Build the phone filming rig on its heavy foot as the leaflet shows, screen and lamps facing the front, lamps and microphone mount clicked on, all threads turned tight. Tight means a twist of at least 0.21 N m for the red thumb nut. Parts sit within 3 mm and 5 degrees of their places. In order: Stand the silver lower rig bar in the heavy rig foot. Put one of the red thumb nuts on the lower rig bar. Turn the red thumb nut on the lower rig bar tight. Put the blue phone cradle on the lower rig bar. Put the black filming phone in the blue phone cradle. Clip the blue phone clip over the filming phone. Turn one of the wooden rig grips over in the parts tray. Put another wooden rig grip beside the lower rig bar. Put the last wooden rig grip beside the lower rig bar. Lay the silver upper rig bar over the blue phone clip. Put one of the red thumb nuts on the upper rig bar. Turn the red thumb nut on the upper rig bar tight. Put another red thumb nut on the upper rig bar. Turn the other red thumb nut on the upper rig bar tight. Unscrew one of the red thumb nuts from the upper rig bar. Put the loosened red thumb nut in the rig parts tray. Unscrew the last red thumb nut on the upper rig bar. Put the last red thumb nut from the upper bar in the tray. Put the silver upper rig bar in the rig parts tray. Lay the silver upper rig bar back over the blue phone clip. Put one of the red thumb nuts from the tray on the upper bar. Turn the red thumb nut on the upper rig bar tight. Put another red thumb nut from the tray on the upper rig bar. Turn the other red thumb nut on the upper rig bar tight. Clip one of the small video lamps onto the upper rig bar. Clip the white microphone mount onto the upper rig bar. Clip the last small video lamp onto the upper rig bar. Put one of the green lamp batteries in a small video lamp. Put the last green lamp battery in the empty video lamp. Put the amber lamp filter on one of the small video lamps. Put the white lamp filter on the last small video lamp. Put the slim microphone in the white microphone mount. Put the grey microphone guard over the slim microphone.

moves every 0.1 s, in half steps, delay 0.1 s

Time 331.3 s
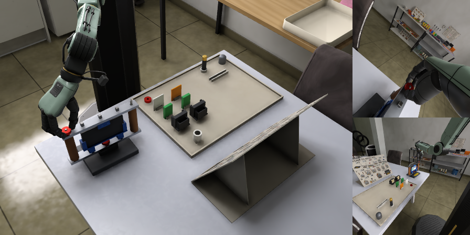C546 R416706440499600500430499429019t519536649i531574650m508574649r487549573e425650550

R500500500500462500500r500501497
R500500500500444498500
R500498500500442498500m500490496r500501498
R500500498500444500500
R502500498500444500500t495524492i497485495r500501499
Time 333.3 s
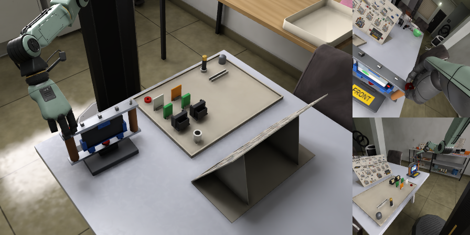C546 R416706440500600499564500423018t518537649i531573650m507574650r486552567e410647544

R498500498502436500500
R498500498502438500500
R500500498502444500500
R500500500500458500500
R500500500500468500500
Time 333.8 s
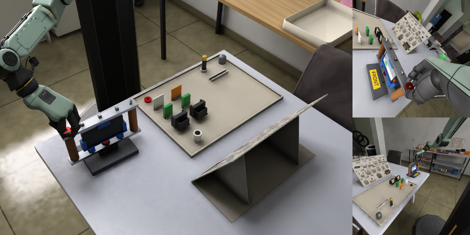C546 R416706440500600500596500472018t518537649i531573650m507574649r486552567e404633526

R500500498502472500500t501524492
R500500498502474500500
R500500500500474500500
R500500498500474502500
R500500500502480502500
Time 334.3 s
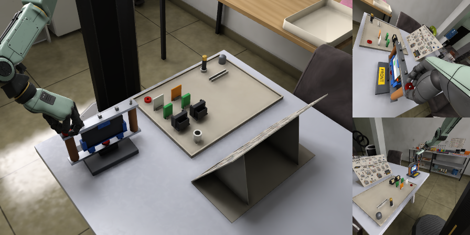C546 R415706440501600499600499499018t518537649i531573650m507574650r486552567e403622514

R500500500500490500500
hold
hold
Rt501519494i498490497m500491497
Rt500507498i499496499m500496499
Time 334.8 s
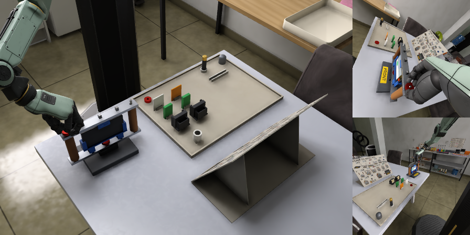C546 R415706440501600499600499509018t518537649i531573650m507574650r486552567e402615509

Rt500499500i500501500m500500499
Rm500501500
Ri500501500
Rt500499500m500501500
Rt500498500i500502500m500503500
Rt500494500i499507500m500507500r500499503
Rt501492500i499512499m501511500r500497507
Rt501490500i499513499m501511500r500497508
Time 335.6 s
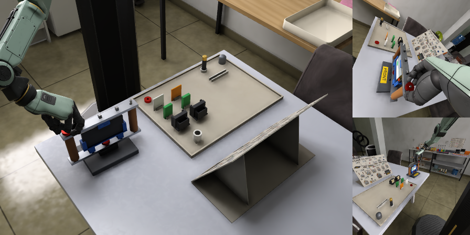C546 R415706440501600500600499509031t518531649i531580650m507581650r487551569e402615509

Rt501492500i500509500m501508500r500499507
Rm500503500r500500505
hold
Rr500500502
R502500502
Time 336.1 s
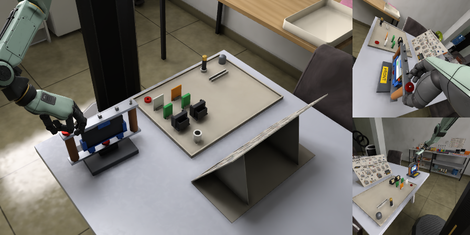C546 R415706440501600500600499509050t519522649i531591650m508591650r487549579e402615509

R516498502i500499500
R531496503502500502500
R528498498
R514500488
R512500484
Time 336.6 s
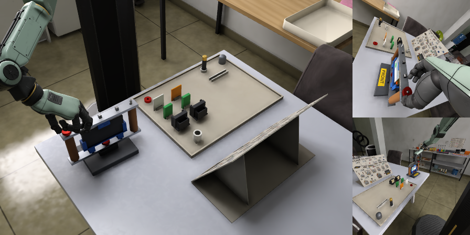C546 R420706439500600501600500508054t520518649i531590650m508591650r486549580e405617510

R518498485t499505499e505446465
R527498490t498507499e511464476
R530498497t498509499e515510504
R529500506t500511499
R525502516t504512499
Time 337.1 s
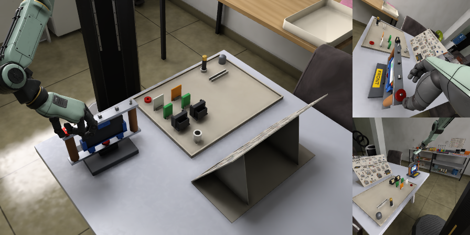C546 R425705436500600500600500509056t514516648i531590650m508591650r486549580e407609504

R518502526t507511500
R507504533t508508500
R496504537t511504501
R483504533t510498501
R474500518t504495501
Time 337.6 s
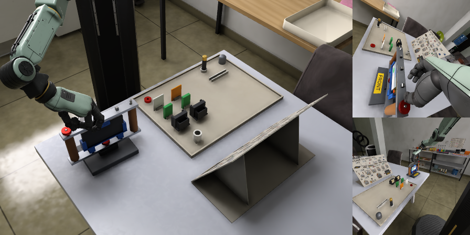C546 R428705443500600500600500509042t521530648i531590650m508591650r486549580e410625516

R471502506t501493501
R473502496t497494501
R476500486t495493500
R484498476t495495500
R492498471t494496500
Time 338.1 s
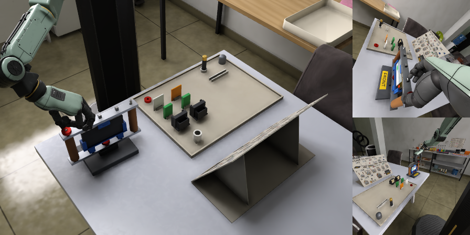C546 R421706443500600501600500509050t524523649i532593650m508591650r486549580e406625517

R500498472
R508500474t494501500
R517500481t495503499
R524496488t496505499
R528498496t499505499e514502500
